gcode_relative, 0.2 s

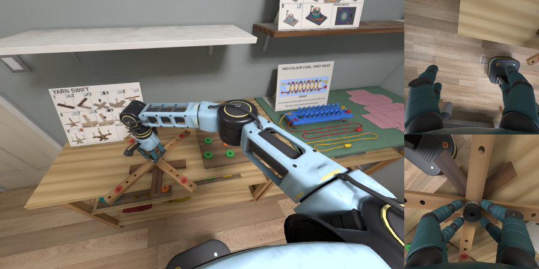R 513 59 107, 0 0 -100, 74 67 0, 30, tips 19 -23 131, 19 23 131, -19 23 131, -19 -22 131. L 430 517 282, 0 0 -100, 0 -100 0, 112, tips 19 66 131, 19 -66 131, -19 -66 131, -19 66 131. Base. Head -19 46. Camera 129 -24 592, 65 -23 -73, -33 -94 0

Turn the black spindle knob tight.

T1 G91 G1 X0.0 Y0.0 Z0.0 A0.0 B0.0 C0.0 S17.2
T1 M100 (thumb) 0.0 8.8 0.0
T1 M100 (index) 0.0 -9.7 0.1
T1 M100 (middle) 0.0 -8.9 0.0
T1 M100 (ring) 0.0 9.9 0.0
